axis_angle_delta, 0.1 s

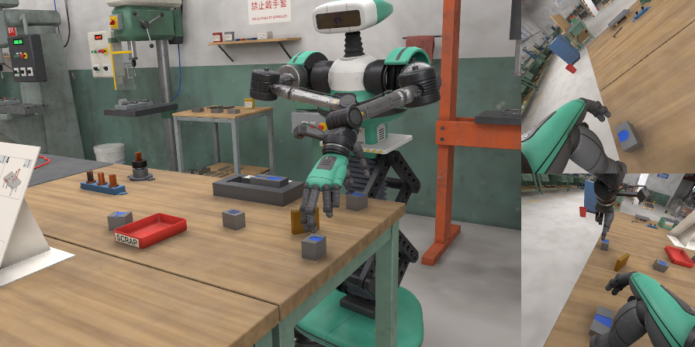R 413 264 88, 0 41 -91, 100 2 1, 78, tips 15 0 124, 24 93 125, 6 93 125, -10 40 66, -21 40 59. L 724 381 85, 0 1 -100, -98 -22 0, 79, tips 15 0 125, 24 -93 126, 7 -94 126, -10 -40 66, -22 -39 60. Base. Camera 1507 1009 444, -68 -69 -25, -70 71 -5

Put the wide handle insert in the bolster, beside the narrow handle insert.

right position: 0.0 -0.2 -0.7; rotation: -0.03 0.05 -1.00 0.3; gripper: 6.6; thumb: 0.0 0.6 0.0; index: 0.0 -0.8 0.0; middle: 0.0 -0.6 0.0; ring: 0.0 0.0 0.0; little: 0.0 0.0 0.0
left position: 0.0 0.0 0.0; gripper: 7.9; thumb: 0.0 0.0 0.0; index: 0.0 0.0 0.0; middle: 0.0 0.0 0.0; ring: 0.0 0.0 0.0; little: 0.0 0.0 0.0
base: 0.0 0.0 0.0
